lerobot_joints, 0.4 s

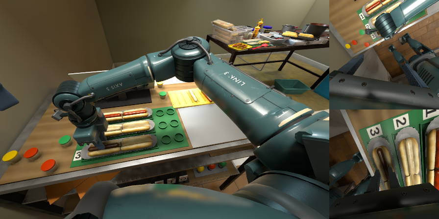R joints 96 1 -103 84 -83 78 9, 419 71 76, 0 -1 -100, 96 -29 0, 23. L joints 125 38 -82 104 -54 109 21, 351 140 374, 0 -1 -100, -80 -60 1, 110. Torso joints 406. Base. Head -24 44. Camera 104 -33 477, 66 -29 -70, -41 -91 0
{"right_j1.pos": 95.8, "right_j2.pos": 0.9, "right_j3.pos": -103.5, "right_j4.pos": 84.3, "right_j5.pos": -82.7, "right_j6.pos": 78.0, "right_j7.pos": 8.8, "right_grip.pos": 21, "left_j1.pos": 124.6, "left_j2.pos": 38.2, "left_j3.pos": -82.0, "left_j4.pos": 103.9, "left_j5.pos": -54.4, "left_j6.pos": 109.3, "left_j7.pos": 21.0, "left_grip.pos": 100, "t1.pos": 405.7, "forward.pos": 0.0, "left.pos": 0.0, "turn_left.pos": 0.0, "pan.pos": -24.0, "tilt.pos": 44.1}

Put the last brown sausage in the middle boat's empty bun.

{"right_j1.pos": 100.0, "right_j2.pos": 4.4, "right_j3.pos": -101.4, "right_j4.pos": 91.3, "right_j5.pos": -79.9, "right_j6.pos": 79.7, "right_j7.pos": 26.6, "right_grip.pos": 21, "left_j1.pos": 124.6, "left_j2.pos": 38.3, "left_j3.pos": -82.0, "left_j4.pos": 103.9, "left_j5.pos": -54.4, "left_j6.pos": 109.3, "left_j7.pos": 21.0, "left_grip.pos": 100, "t1.pos": 405.7, "forward.pos": -0.1, "left.pos": -0.2, "turn_left.pos": 0.0, "pan.pos": -23.9, "tilt.pos": 44.1}
